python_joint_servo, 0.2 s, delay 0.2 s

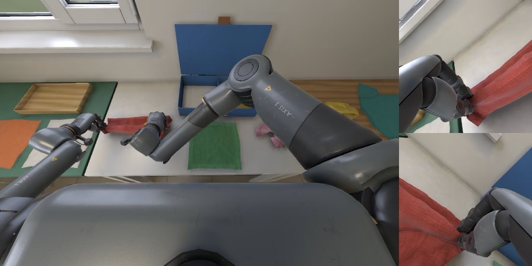R joints 88 2 -111 97 32 -87 133, 435 192 74, 25 0 -97, 97 1 25, 0, tips 15 37 124, 24 51 125, 6 52 125, -13 48 121. L joints -41 64 5 119 26 -22 37, 432 463 72, 25 1 -97, -97 -1 -25, 0, tips 15 -38 124, 24 -51 125, 6 -52 125, -13 -48 121. Torso joints 671. Base. Head 0 63. Camera 113 1 626, 45 0 -89, 0 -100 0
right.servo_j([1.528, 0.032, -1.930, 1.700, 0.562, -1.515, 2.316])
right.gripper.move(0.000)
right.move_thumb(0.015, 0.037, 0.124)
right.move_index(0.024, 0.051, 0.125)
right.move_middle(0.006, 0.052, 0.125)
right.move_ring(-0.013, 0.048, 0.121)
left.servo_j([-0.715, 1.115, 0.084, 2.082, 0.448, -0.378, 0.650])
left.gripper.move(0.000)
left.move_thumb(0.015, -0.038, 0.124)
left.move_index(0.024, -0.051, 0.125)
left.move_middle(0.006, -0.052, 0.125)
left.move_ring(-0.013, -0.048, 0.121)
torso.move(0.671)
base.move(0.000, 0.000, 0.000)
head.move(-0.002, 1.099)

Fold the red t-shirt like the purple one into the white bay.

right.servo_j([1.585, -0.001, -1.991, 1.673, 0.464, -1.606, 2.385])
right.move_thumb(0.021, 0.069, 0.108)
right.move_index(0.022, 0.030, 0.115)
right.move_middle(0.006, 0.042, 0.120)
left.servo_j([-0.662, 0.932, 0.107, 2.051, 0.321, -0.251, 0.601])
left.move_thumb(0.021, -0.072, 0.108)
left.move_index(0.022, -0.031, 0.116)
left.move_middle(0.006, -0.042, 0.120)
